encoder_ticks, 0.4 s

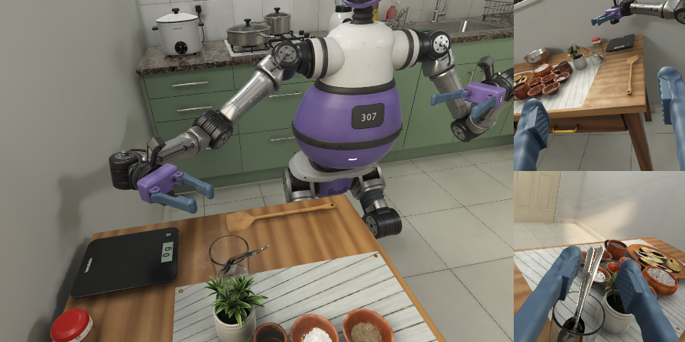R joints 40 51 7 46 -59 85 -80, 584 -565 961, 67 74 0, 74 -67 2, 34. L joints 19 28 -7 129 -87 63 -33, 411 93 1002, 24 -97 -7, -97 -24 -5, 100. Torso joints 123. Camera 1068 -516 1321, -83 11 -55, 17 98 -6
2507,2634,2124,2574,1375,3017,1134,34,2267,2363,1965,3517,1059,2767,1674,100,123

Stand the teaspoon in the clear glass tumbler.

2507,2634,2125,2576,1376,3016,1136,34,2267,2363,1965,3517,1059,2767,1674,100,123
